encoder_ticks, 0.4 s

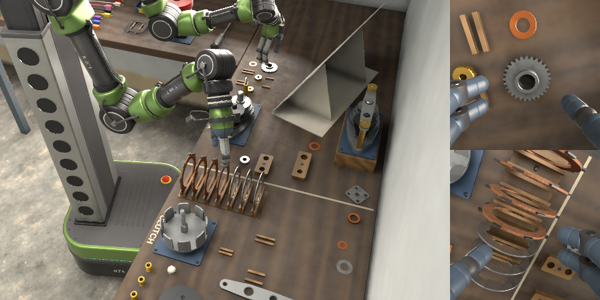R joints 11 8 125 -38 -108 -136, 459 -357 982, 0 0 -100, -27 96 0, 61, tips 0 -40 145, 12 38 146, -12 38 146. L joints -6 15 97 -35 -93 -123, 579 229 884, -1 -1 -100, 51 86 -2, 67, tips 0 43 145, 12 -42 147, -12 -42 147. Torso joints 624. Base. Camera 548 -1189 1863, -7 69 -72, 100 9 -1
2168,2137,3474,1618,815,497,61,0,-40,145,12,38,146,-12,38,146,1979,2220,3155,1650,990,651,67,0,43,145,12,-42,147,-12,-42,147,624,0,0,2048

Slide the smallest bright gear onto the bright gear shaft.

2167,2136,3474,1617,816,497,61,0,-39,146,12,38,146,-12,39,146,1981,2212,3143,1661,1022,638,67,0,43,145,12,-42,147,-12,-42,147,624,0,0,2048
